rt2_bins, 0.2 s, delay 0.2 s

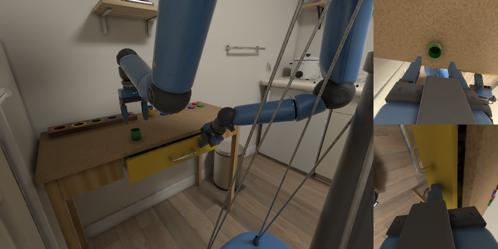R 431 -69 696, 63 0 -78, 78 2 63, 0. L 536 195 854, 0 0 -100, 0 -100 0, 69. Base. Camera -128 412 1078, 77 -54 -36, -58 -81 -2

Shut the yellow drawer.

0 132 128 128 128 128 128 255 128 128 128 128 128 128 68 128 128 128
